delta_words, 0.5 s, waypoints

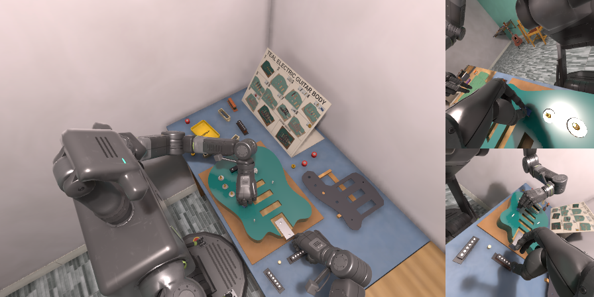R 181 932 190, 0 100 0, -53 0 85, 26, tips 15 26 124, 23 67 125, 6 67 126, -10 40 66, -21 39 59. L -9 999 397, 2 99 -12, 8 12 99, 0, tips 16 -38 124, 16 -53 126, 7 -44 66, -10 -42 59, -22 -41 54. Base. Camera 1890, -7 84 54, 100 9 0

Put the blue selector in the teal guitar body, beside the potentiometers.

R right 4 down 14 away 15 cw 3 open 4t500498500i500502500m500502500r500500500l500500499 L right 0 tipaway 0t500501500i500499500m500500500r500501501l500500500 B500500500
